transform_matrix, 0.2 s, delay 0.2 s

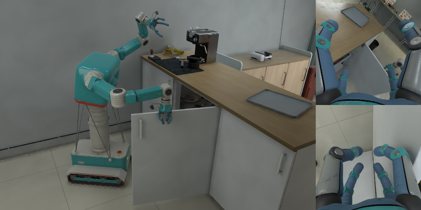R 562 -407 766, 1 0 -100, 46 89 0, 31, tips 0 -22 123, 21 0 123, 0 22 123, -22 0 123. L 488 164 1247, 84 -48 -24, 10 -31 95, 120, tips 0 67 123, 66 0 123, 0 -66 123, -67 0 123. Base. Camera 620 -1953 1618, -6 90 -43, 100 8 3
right matrix: -0.888 0.460 0.010 0.562 0.460 0.888 -0.003 -0.407 -0.010 0.002 -1.000 0.766; gripper: 0.031; thumb: 0.000 -0.022 0.123; index: 0.021 0.000 0.123; middle: 0.000 0.022 0.123; ring: -0.022 0.000 0.123
left matrix: 0.529 0.098 0.843 0.488 0.821 -0.310 -0.480 0.164 0.214 0.946 -0.245 1.247; gripper: 0.120; thumb: 0.000 0.067 0.123; index: 0.066 0.000 0.123; middle: 0.000 -0.066 0.123; ring: -0.067 0.000 0.123
base: 0.000 0.000 0.000

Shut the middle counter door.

right matrix: -0.900 0.420 0.116 0.537 0.423 0.906 -0.002 -0.326 -0.106 0.047 -0.993 0.766; index: 0.023 0.000 0.123
left index: 0.067 0.000 0.123; middle: 0.000 -0.067 0.123; ring: -0.066 0.000 0.123
